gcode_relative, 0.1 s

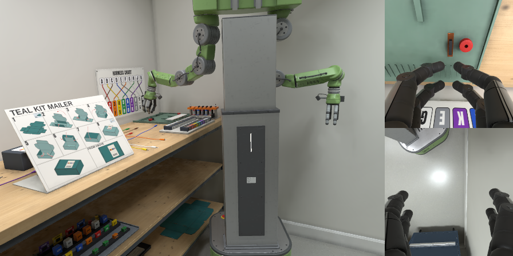R 40 -478 37, 0 0 -100, 89 -46 0, 126, tips 18 -74 147, 18 74 147, -18 74 147, -18 -74 147. L 432 634 73, 11 24 -97, -91 41 0, 13, tips 18 14 147, 18 -15 146, -18 -14 146, -18 14 147. Base. Camera -1508 200 370, 97 6 -22, 5 -100 -5

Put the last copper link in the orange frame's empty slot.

T2 G91 G1 X-0.2 Y0.0 Z-4.9 A0.3 B0.6 C0.0 S13.2
